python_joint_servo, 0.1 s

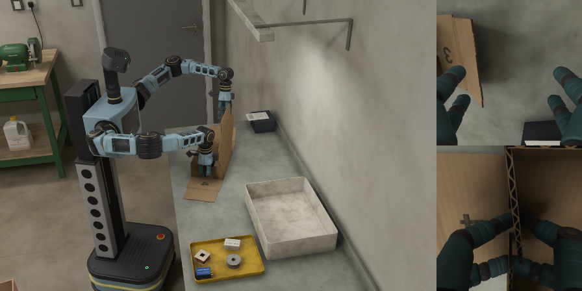R joints 105 23 -112 90 -77 73 152, 490 -71 20, 1 0 -100, -1 100 0, 0, tips 19 0 127, 19 14 130, -19 6 104, -19 -5 104. L joints 123 66 -123 87 -63 84 105, 491 361 107, 1 -25 -97, 1 97 -25, 93, tips 18 55 131, 19 -54 131, -19 -54 131, -19 55 131. Torso joints 635. Base. Camera 903 -1667 1222, -18 83 -53, 98 20 -2
right.servo_j([1.825, 0.408, -1.960, 1.578, -1.339, 1.281, 2.651])
right.gripper.move(0.000)
right.move_thumb(0.019, 0.000, 0.127)
right.move_index(0.019, 0.014, 0.130)
right.move_middle(-0.019, 0.006, 0.104)
right.move_ring(-0.019, -0.005, 0.104)
left.servo_j([2.149, 1.155, -2.145, 1.517, -1.103, 1.467, 1.839])
left.gripper.move(0.093)
left.move_thumb(0.018, 0.055, 0.131)
left.move_index(0.019, -0.054, 0.131)
left.move_middle(-0.019, -0.054, 0.131)
left.move_ring(-0.019, 0.055, 0.131)
torso.move(0.635)
base.move(0.000, 0.000, 0.000)

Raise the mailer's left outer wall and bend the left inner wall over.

right.servo_j([1.808, 0.399, -1.965, 1.561, -1.335, 1.281, 2.639])
right.move_thumb(0.019, 0.008, 0.123)
right.move_index(0.019, 0.004, 0.126)
right.move_middle(-0.019, -0.012, 0.089)
right.move_ring(-0.019, 0.013, 0.089)
left.servo_j([2.082, 1.149, -2.174, 1.549, -1.282, 1.415, 1.875])
left.move_thumb(0.018, 0.055, 0.132)
left.move_ring(-0.019, 0.054, 0.131)
